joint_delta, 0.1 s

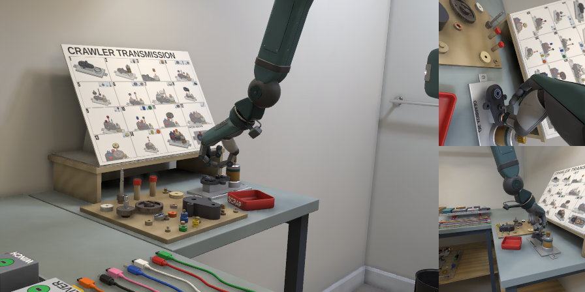R joints 13 63 100 -24 -31, 624 -136 64, 6 -34 -94, 98 20 -1, 0, tips 19 37 107, 19 53 108, 7 45 66. Torso joints 852. Base. Camera 125 1036 336, 39 -91 -17, -92 -40 5

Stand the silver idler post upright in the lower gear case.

R499504498499500500t499503498i500497498m500500500 B500500500
